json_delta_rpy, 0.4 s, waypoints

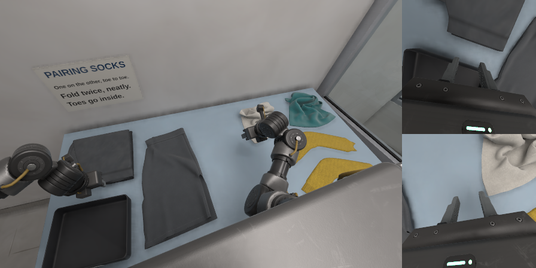R 509 -401 909, 47 0 -88, 0 -100 0, 44. L 485 258 924, 26 0 -97, 0 -100 -1, 44. Base. Head -20 54. Camera 119 -26 1592, 55 -20 -81, -34 -94 0

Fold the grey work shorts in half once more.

{"right": {"position": {"x": 0.3, "y": 1.5, "z": 0.2}, "rotation": {"roll": -0.1, "pitch": 0.0, "yaw": 0.0}}, "left": {"position": {"x": -0.6, "y": 1.5, "z": 0.1}}, "base": {"forward": 41.5, "left": -0.7, "turn_left": -1.2}}
